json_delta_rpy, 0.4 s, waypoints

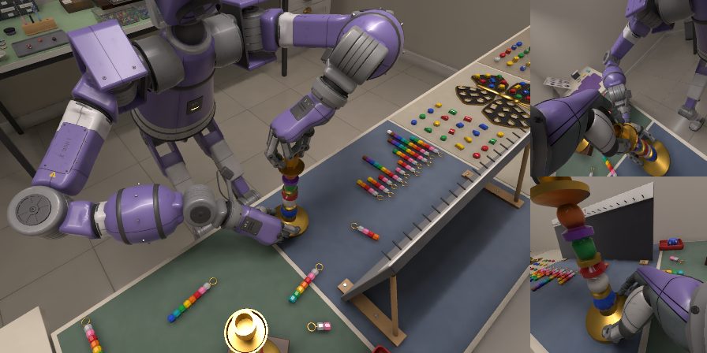R 466 -20 22, -12 70 -70, 98 18 1, 41, tips 18 8 124, 16 85 125, 6 43 73, -10 41 64. L 459 -1 225, 0 0 -100, 30 95 0, 29, tips 18 -24 124, 24 -67 125, 5 -69 126, -10 -42 57. Base. Camera 797 -315 666, -54 40 -74, 62 78 -3

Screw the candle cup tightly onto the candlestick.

{"right": {"position": {"x": -1.0, "y": -0.2, "z": -5.8}, "rotation": {"roll": -0.5, "pitch": 0.7, "yaw": 0.1}, "thumb": {"thumb_x": -3.1, "thumb_y": 0.4, "thumb_z": -0.1}, "index": {"index_x": -1.3, "index_y": -0.1, "index_z": 0.0}, "middle": {"middle_x": 0.0, "middle_y": 0.0, "middle_z": 0.1}, "ring": {"ring_x": 0.0, "ring_y": 0.0, "ring_z": 0.1}}, "left": {"position": {"x": 0.0, "y": 0.2, "z": 0.2}, "rotation": {"roll": 0.0, "pitch": 0.0, "yaw": 34.5}, "grip": 0.38, "thumb": {"thumb_x": -3.4, "thumb_y": 3.1, "thumb_z": -0.2}, "index": {"index_x": 0.0, "index_y": -4.3, "index_z": 0.0}, "middle": {"middle_x": 0.5, "middle_y": -2.5, "middle_z": 0.0}, "ring": {"ring_x": 0.0, "ring_y": 1.7, "ring_z": 8.7}}, "base": {"forward": 0.1, "left": 0.0, "turn_left": 0.0}}
